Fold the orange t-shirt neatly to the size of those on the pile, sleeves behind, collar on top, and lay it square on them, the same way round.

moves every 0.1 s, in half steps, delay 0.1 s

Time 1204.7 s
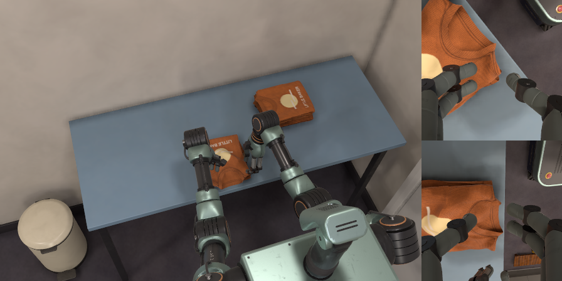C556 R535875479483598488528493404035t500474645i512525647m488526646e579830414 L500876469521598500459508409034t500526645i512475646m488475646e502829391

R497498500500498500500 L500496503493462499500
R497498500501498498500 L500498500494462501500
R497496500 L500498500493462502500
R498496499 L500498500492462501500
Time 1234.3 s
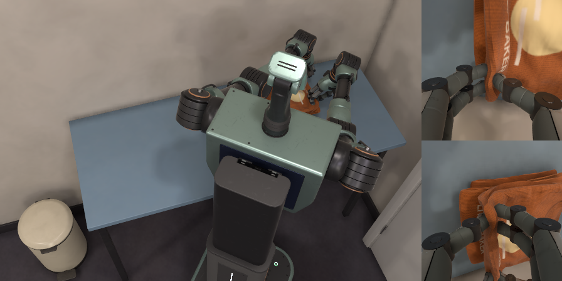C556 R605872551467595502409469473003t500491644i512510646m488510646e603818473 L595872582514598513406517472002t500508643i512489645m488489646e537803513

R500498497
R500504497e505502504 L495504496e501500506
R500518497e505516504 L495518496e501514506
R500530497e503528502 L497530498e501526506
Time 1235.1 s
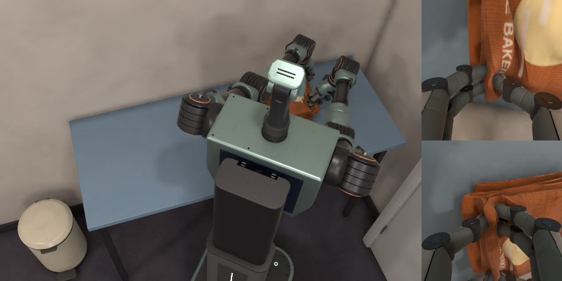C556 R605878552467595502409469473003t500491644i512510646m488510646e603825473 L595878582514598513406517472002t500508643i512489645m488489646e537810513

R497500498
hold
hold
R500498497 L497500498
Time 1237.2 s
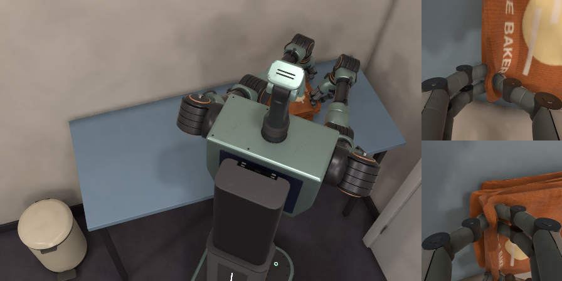C556 R608876552472596504407474473003t500491644i512510646m488510646e603825473 L598876583521597514407524473002t500508643i512489645m488489646e536812512

R504498498502500497500t500494501i500504501m500504501 L504494498501500496500t500509502i500494501m500495500
R504498498t500487501i500511501m500511501 L501498498t500515503i500489502m500490501
R504500498501500498500t500492501i500507501m500507501 L503494500501500496500t500511503i500492502m500492501
R506500499500500497500t500488500i500511500m500510500 L502496497t500511501i500491501m500491501
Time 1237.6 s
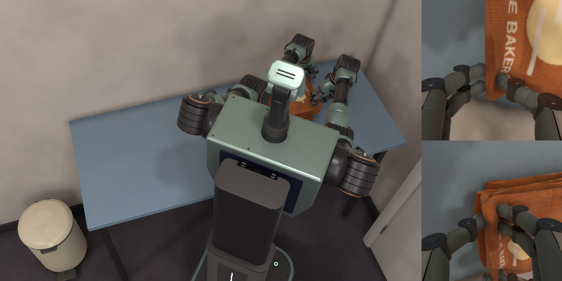C556 R609876552474596505407476473013t500484645i512515647m488515647e603825473 L600876584523596515407526473014t500516645i512484646m488485646e536811513

R506498499t500497500i500504500m500503500 L501496496t500504500i500497500m500496500
R503496500501500498500t500494500i500507500m500507500 L502494497502500497500t500505500i500494500m500494500
R504498498502500497500t500497500i500504500m500504500 L502494497t500502500i500497500m500497500
R504500498501500496500t500494500i500506500m500507500 L502496497501500496500t500505500i500494500m500494500
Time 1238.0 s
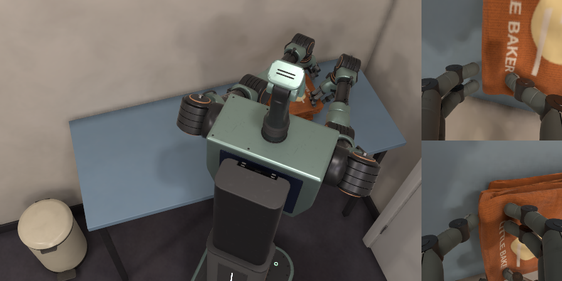C556 R610876553475597505406477473030t500476645i512523647m488522647e603825473 L601875584525595516408529474031t500525646i512477647m488477647e536812512

R503498500 L503494500
R501498498
L500496497
R500498497
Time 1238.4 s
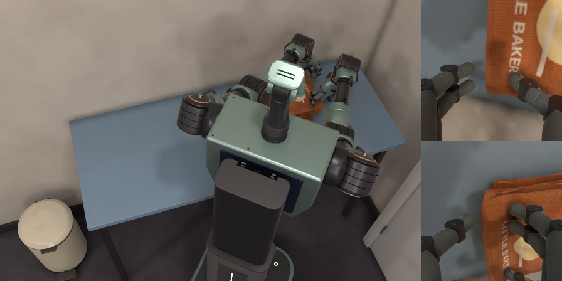C556 R611877553477597505406479473042t500470646i512528647m488529647e603825473 L602875584527595516408531474041t500529646i512471647m488471647e536812512

hold
hold
hold
R497486498t500498500i500503500m500502500 L495484496
R497474498502500501500t500496500i500504500m500504500 L494472495
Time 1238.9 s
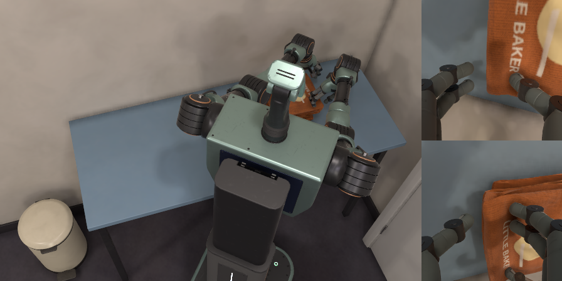C556 R611877553477597505406479473043t500470646i512529647m488529647e603825473 L602875584527595516408530474042t500530646i512471647m488471647e536812512

R495468496503498502500t500495500i500505500m500504500 L492468494
R495470496503498502500t500497500 L491470495
R494472498503500502500t500496500i500504500m500504500 L488470496502500501500
R494476501502500504500i500504500m500504500 L488472496
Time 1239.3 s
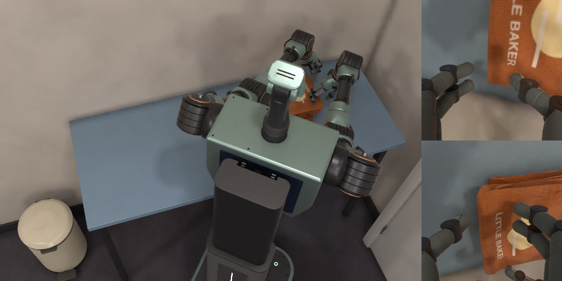C556 R611871553475597507406478472051t500465645i512534647m488533647e603825473 L601868584527595516408531474042t500530646i512471647m488471647e536814511

R493480499502500504500t500495500i500505500m500505500 L488476493500500503500
R496482499502500504500 L486478495
R494484501504500505500t500495500i500505500m500505500 L482480494500500503500
R495486504504502505500 L478480493500498503500
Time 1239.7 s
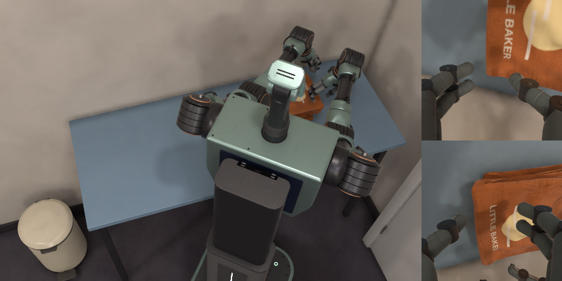C556 R610867553472596508407476472060t500461645i512538647m488538647e603825473 L598864583526595516408529474042t500530646i512471647m488471647e536816509

R492488507504502505500t500495500i500505500m500506500 L475482493501498506500
R493488509505502506500m500504500 L469482494501500506500
R491488511504502508500t500494500i500506500m500506500 L463480492501500506500
R493490512504502508500t500496500i500504500m500504500 L459482491499498507500
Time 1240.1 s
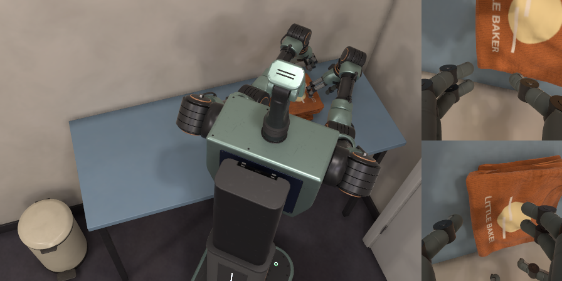C556 R608864556468594511408472472070t500456645i512543647m488543647e604824473 L592860582522596517407526473042t500530646i512471647m488471647e535819508

R492490514504502508500t500494500i500506500m500506500 L459484491500498510500
R492490514505502506500t500496500 L459484491500500510500
R490490513505502506500t500495500i500506500m500505500 L459484491500500510500
R491492511505502506500 L459484491499500507500
